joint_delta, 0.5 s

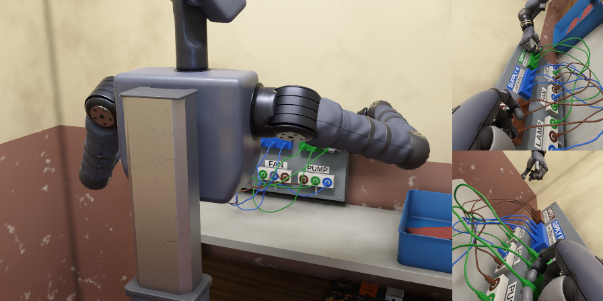R joints 57 48 -52 76 117 -65 -80, 603 -211 205, 25 32 -91, 2 94 34, 0, tips 18 36 106, 19 56 108, 6 45 62, -10 43 56, -22 42 51. L joints 26 31 3 111 -103 87 132, 521 213 256, 34 -24 -91, -27 90 -34, 32, tips 16 -15 108, 16 -79 109, 7 -44 74, -10 -40 66, -21 -39 60. Torso joints 762. Base. Camera -971 -456 673, 90 34 -28, 35 -94 -2

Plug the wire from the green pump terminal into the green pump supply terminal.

R502499503495496506496501t502520489i506479483r500500500l501499500 L501499498498499500500501t500500500i500500500m500500500r500500499l500500500 B500500500
